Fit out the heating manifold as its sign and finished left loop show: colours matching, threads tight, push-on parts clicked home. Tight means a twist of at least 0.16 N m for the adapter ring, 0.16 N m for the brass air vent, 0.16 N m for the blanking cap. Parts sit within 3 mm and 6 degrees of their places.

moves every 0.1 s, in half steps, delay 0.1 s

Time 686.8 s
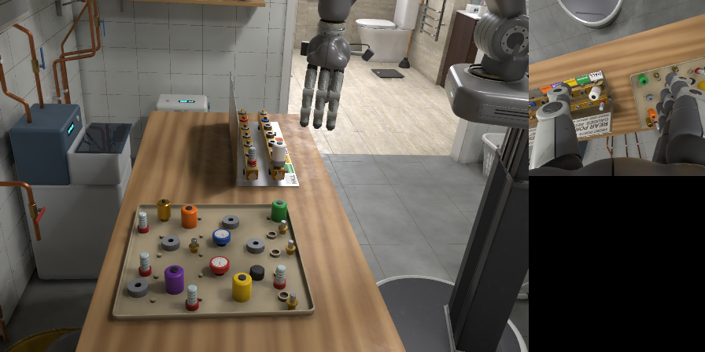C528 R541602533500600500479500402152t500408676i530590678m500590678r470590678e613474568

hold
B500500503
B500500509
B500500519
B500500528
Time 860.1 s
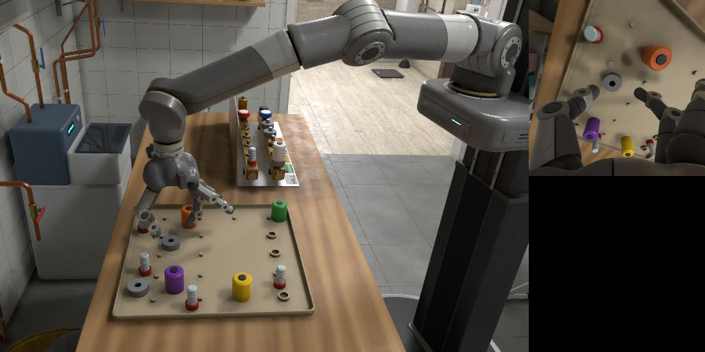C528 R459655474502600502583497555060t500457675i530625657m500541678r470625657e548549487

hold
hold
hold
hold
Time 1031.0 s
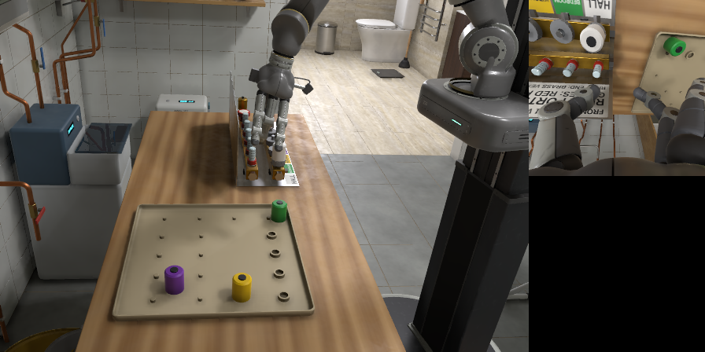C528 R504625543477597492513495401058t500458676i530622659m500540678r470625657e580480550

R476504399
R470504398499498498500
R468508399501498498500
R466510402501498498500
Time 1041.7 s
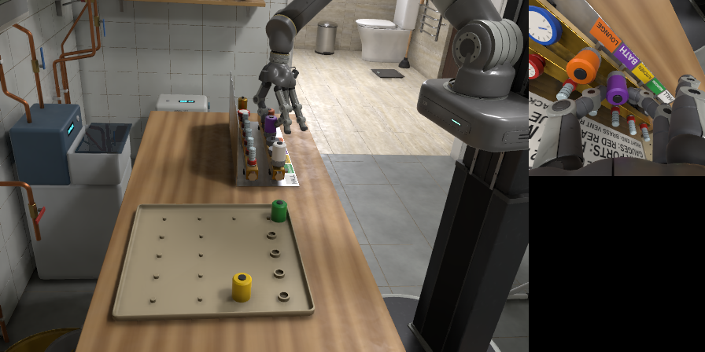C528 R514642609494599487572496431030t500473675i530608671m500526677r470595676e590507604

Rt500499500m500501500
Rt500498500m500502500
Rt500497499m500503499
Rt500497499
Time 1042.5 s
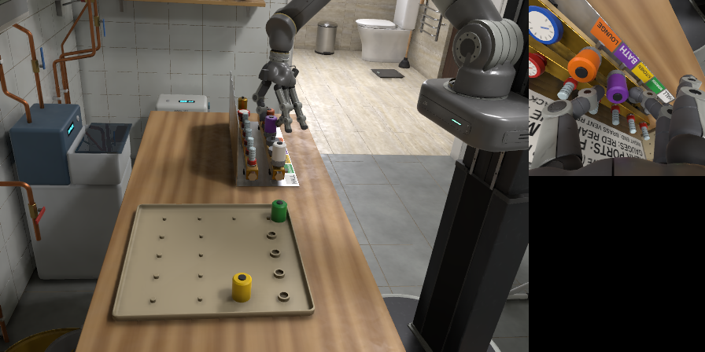C528 R513640609493599487572496431045t500465675i530611668m500534677r470602673e590506604

R502458480502500499500t500494501r500516489
R504452457i500505496r500513490
R507462425501500498500i500506495r500509493
R511478403i500505496r500504496
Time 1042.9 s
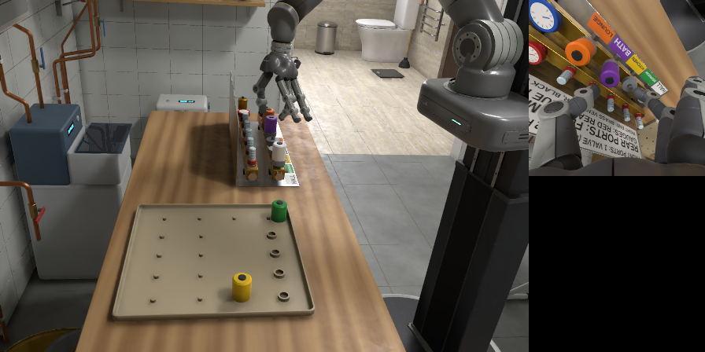C528 R514632602494599488572496431058t500458676i530617664m500539678r470621660e592500599

R512488394501498498500i500505496
R511494392i500505496
R512498394501500498500i500505496
R510500393501500498500
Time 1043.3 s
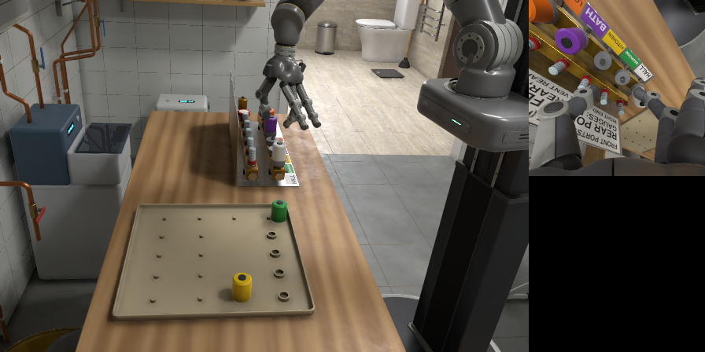C528 R517629579495599489573496432058t500458676i530622659m500539678r470624657e591491589

R505500392
R503500393501498498500i500502498
R501502393
R497504392
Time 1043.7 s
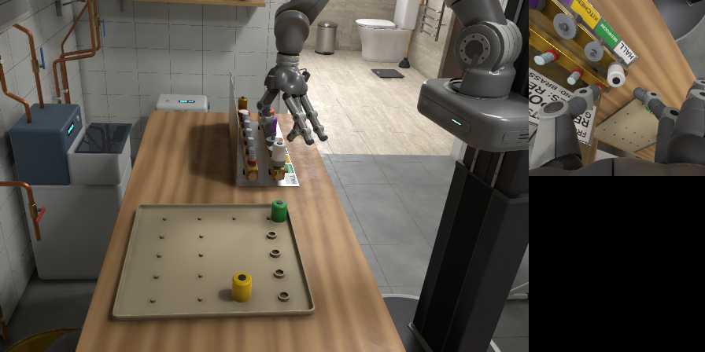C528 R518629555497600491573496432058t500458676i530623659m500539678r470624657e585487577

R493504393500500500500
R494504395501498498500
R489504395501498498500
R485506394
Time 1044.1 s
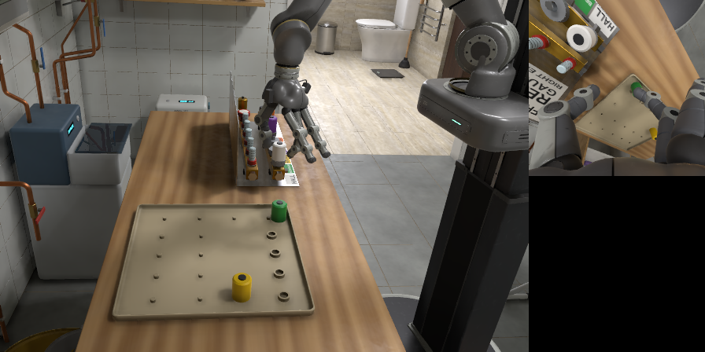C528 R517630532498600492573496432058t500458676i530623659m500539678r470624657e578486565

R483506394502500499500
R481504395
R481506395501498498500
R481506395
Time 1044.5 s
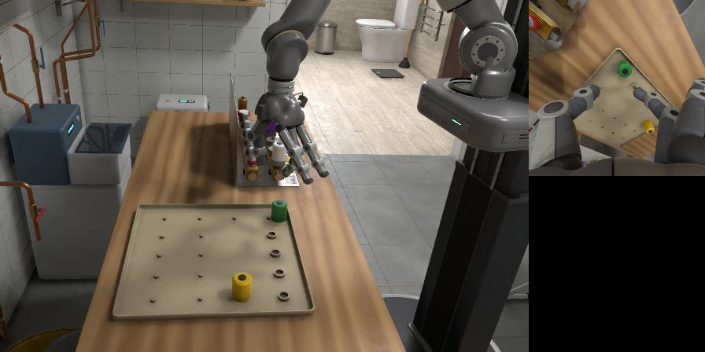C528 R513632508499600494573497432058t500458676i530623659m500539678r470624657e569488552

R479506396
R479506394500500500500
R479506396502500499500
R479506396
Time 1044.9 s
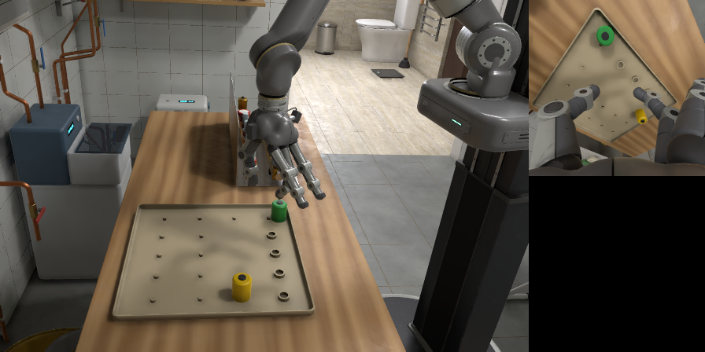C528 R509633485500600495574496433058t500458676i530623659m500539678r470624657e561494539

R479508396500498500500
R479508396502498499500
R479510396
R479516396500500500500
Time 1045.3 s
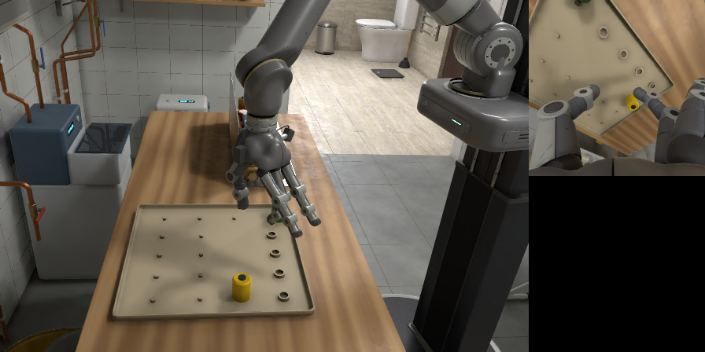C528 R504635462502600496574497433058t500458676i530623659m500539678r470624657e555503524

R480524399500500500500
R481532410502498499500
R486542425
R490546447
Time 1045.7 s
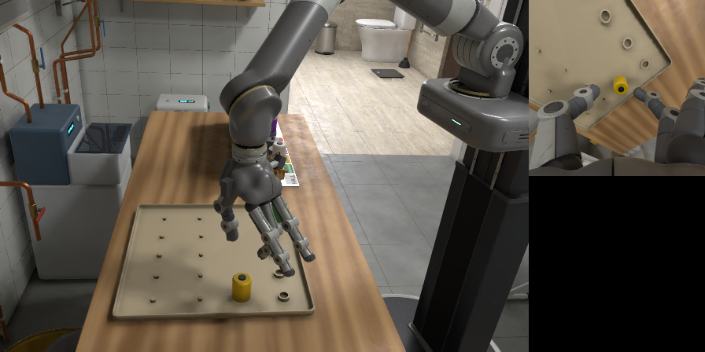C528 R500641441503600498575497434058t500458676i530623659m500539678r470624657e550515508

R495542476
R497530497
hold
hold
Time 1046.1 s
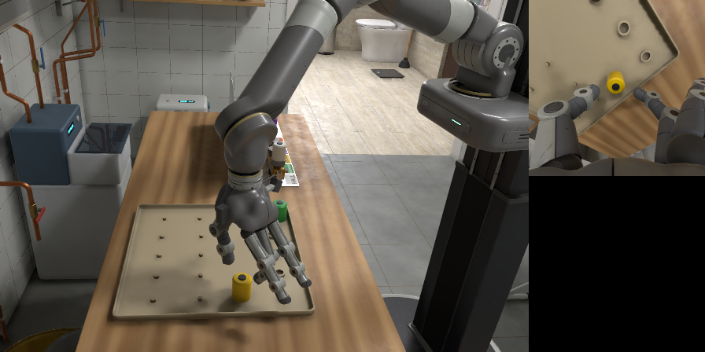C528 R499649436503600498575497433058t500458676i530623659m500539678r470624657e548524502

R500498500500500500500
R500500500
hold
R500508500t500505500i500502498m500495500
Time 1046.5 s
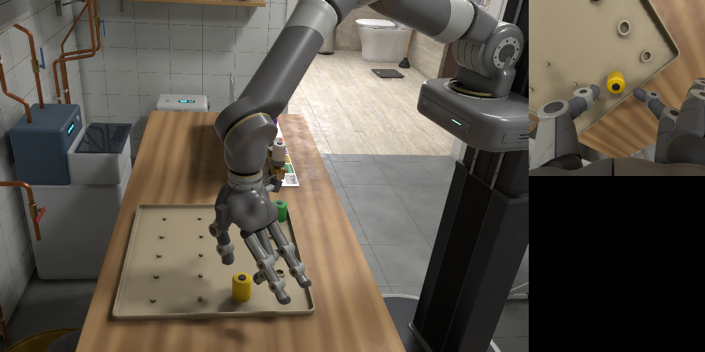C528 R499649436502600498575497433058t500458676i530623659m500539678r470624657e548524502

R500522500
R498534501t500505500m500495500
R498536501t500505500m500495500
R500530500t500505500m500495500
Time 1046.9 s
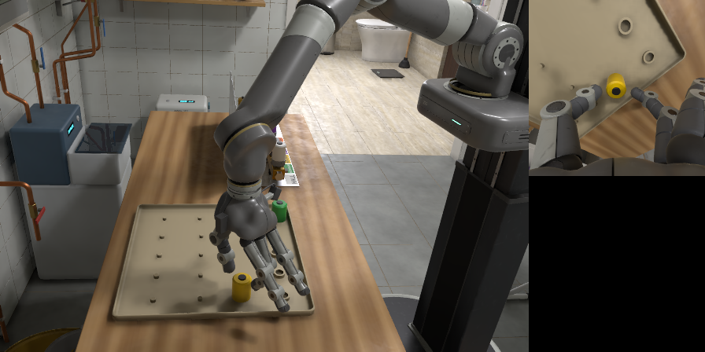C528 R499654436503600498575497434049t500462676i530622659m500535678r470624657e547527501

R500522500t500505500m500495500e492518502
R500514500t500505500m500495500
Rt500505500m500495500
Rt500505500m500495500
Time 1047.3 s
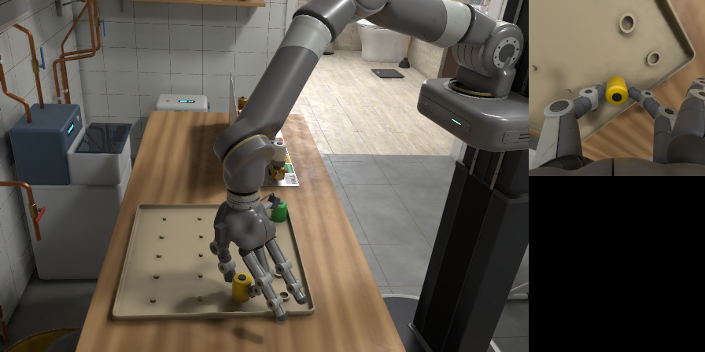C528 R499659436502600498575497433037t500468676i530622659m500528678r470624657e546531501

Rt500501500m500499500
Rt500508498i500501499m500487496r500498502
Rt500518494i500498502m500473489r500494506
Rt500526490i500494505m500462482r500493506
